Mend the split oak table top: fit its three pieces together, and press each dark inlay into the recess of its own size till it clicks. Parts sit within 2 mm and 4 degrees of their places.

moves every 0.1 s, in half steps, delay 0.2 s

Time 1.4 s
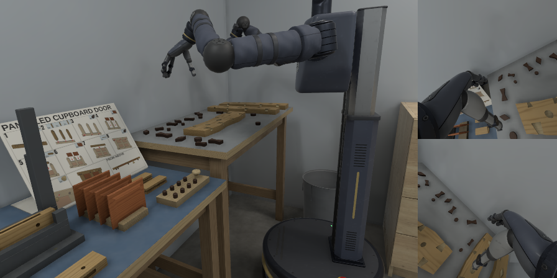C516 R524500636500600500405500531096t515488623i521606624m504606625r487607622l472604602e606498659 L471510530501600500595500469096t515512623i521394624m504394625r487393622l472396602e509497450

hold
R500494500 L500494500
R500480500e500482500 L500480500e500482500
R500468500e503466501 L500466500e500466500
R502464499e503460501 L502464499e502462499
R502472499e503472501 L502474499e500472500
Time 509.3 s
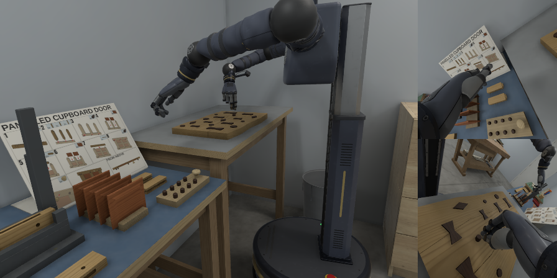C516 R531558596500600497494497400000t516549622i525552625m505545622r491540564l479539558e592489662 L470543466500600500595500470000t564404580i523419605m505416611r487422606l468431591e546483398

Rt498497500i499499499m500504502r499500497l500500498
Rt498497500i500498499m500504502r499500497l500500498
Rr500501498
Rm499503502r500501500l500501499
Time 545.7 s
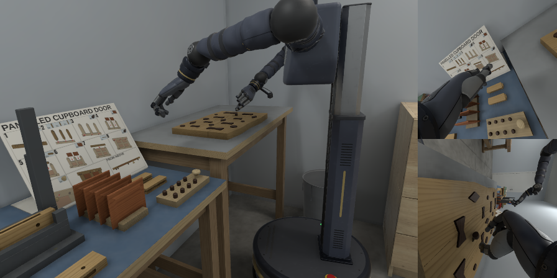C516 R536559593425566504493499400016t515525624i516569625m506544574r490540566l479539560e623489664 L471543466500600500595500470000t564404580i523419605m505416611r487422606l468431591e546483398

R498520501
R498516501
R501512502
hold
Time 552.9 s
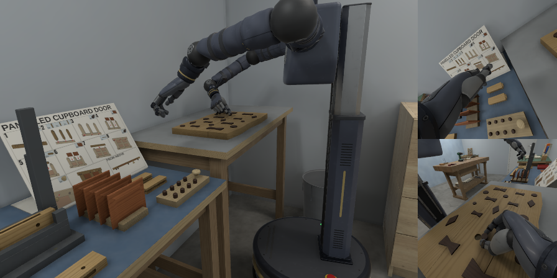C516 R525566597561577478468499405005t516533624i515561625m506545564r490542557l478541552e567494651 L471543466500600500595500470000t564404580i523419605m505416611r487422606l468431591e546483398

R512494497
R516496495t499507498
R520498494
R520500494
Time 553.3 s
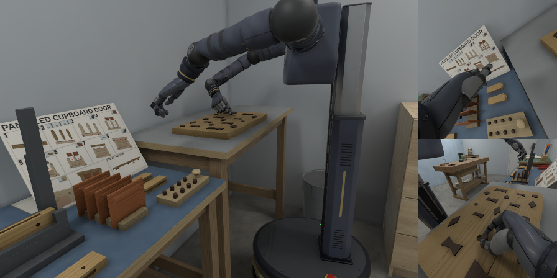C516 R527565596561577478468499405005t516533624i515561625m506545564r490542557l478541552e568493652 L470543466500600500595500470000t564404580i523419605m505416611r487422606l468431591e546483398

R514502496
R506504498
hold
R500502500
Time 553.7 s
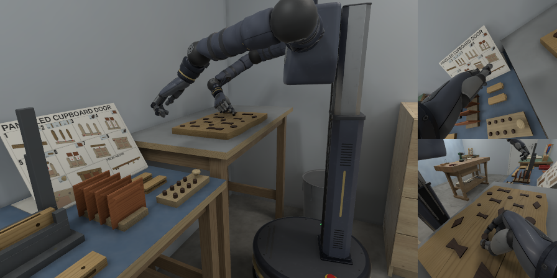C516 R530565595560577478468499405005t515533624i515561625m506545564r490542557l478541552e571493653 L471543466500600500595500470000t564404580i523419605m505416611r487422606l468431591e546483398

hold
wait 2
R500502500
hold
R498502501
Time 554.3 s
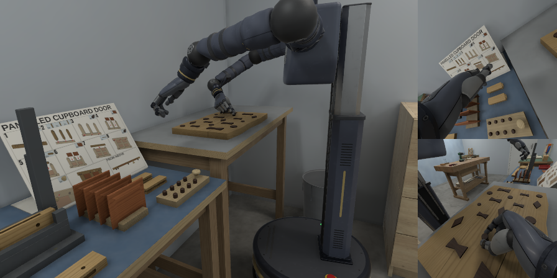C516 R530565595561577478468499405005t515533624i515561625m506545564r490542557l478541552e571493653 L471543466500600500595500470000t564404580i523419605m505416611r487422606l468431591e546483398

R498502501
R500502500
hold
hold
hold
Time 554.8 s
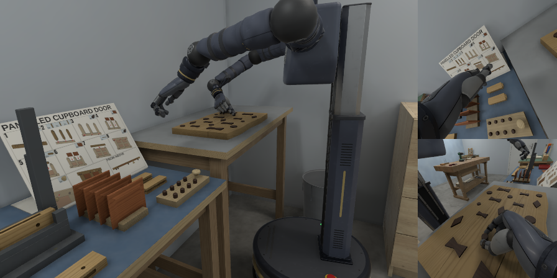C516 R530566595561577478468499405005t515533624i515561625m506545564r490542557l478541552e571494653 L471543466500600500595500470000t564404580i523419605m505416611r487422606l468431591e546483398

R503500501
hold
R500502500
R500502500
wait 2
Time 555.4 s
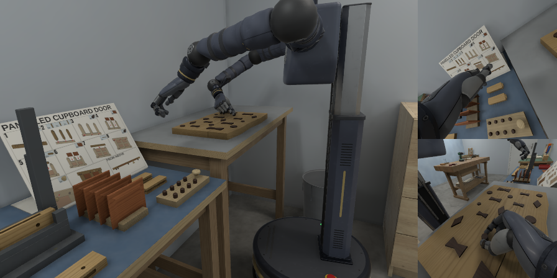C516 R530566595561577478468499405005t515533624i515561625m506545564r490542557l478541552e571494653 L471543466500600500595500470000t564404580i523419605m505416611r487422606l468431591e546483398

R500498500t500505499i501495499m500500501
R500496500t500504499i501496499r500500501l500500501
R498494501t500503499m500499502r500499502
R497492502i500497499m500499503r500499502l501500502
R491494504t500503499m500499503r500499502l501499502e493492497
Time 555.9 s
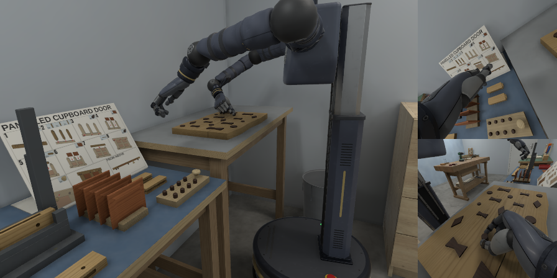C516 R530566595561577478468499405006t515532624i516561626m507545565r490542558l478541552e571494653 L470543466500600500595500470000t564404580i523419605m505416611r487422606l468431591e546483398

R484496505i500498499m500500503r500500502e483494492
R482500505t500502499l500500502
R482502505m500500502r500500502
R488504503t500502500l500500501
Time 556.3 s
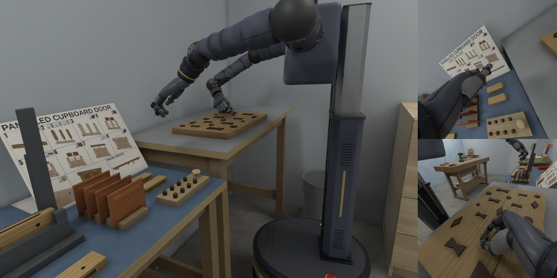C516 R528564596561576478468499405005t515532624i515562625m507543568r490541560l479540555e569493653 L471543466500600500595500470000t564404580i523419605m505416611r487422606l468431591e546483398

R494506502i500498500
R498506501m500500501
Rl500500501
hold
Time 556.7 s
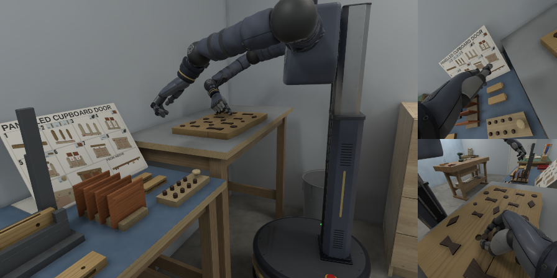C516 R525565597561576478468499405006t515532624i516562625m507543570r490541562l478540556e567494651 L470543466500600500595500470000t564404580i523419605m505416611r487422606l468431591e546483398

hold
R500500500t500501500i500499500
Rt500500499i500501500l500500499
Rt500498500i500501500
Rt500497500i500503500
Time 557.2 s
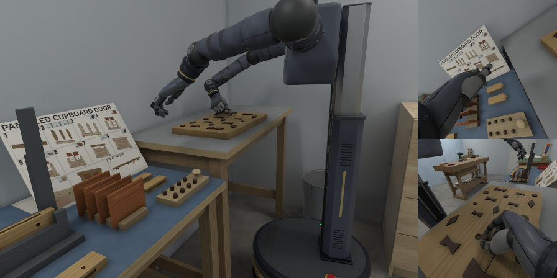C516 R525566597561577478468499405006t515532625i515562626m507543570r490541562l478540557e567494651 L470543466500600500595500470000t564404580i523419605m505416611r487422606l468431591e546483398

Rt500496500i500504500
Rm500500501r500500501l500500501
Rm500500502r500500502l500500502
Ri499500500
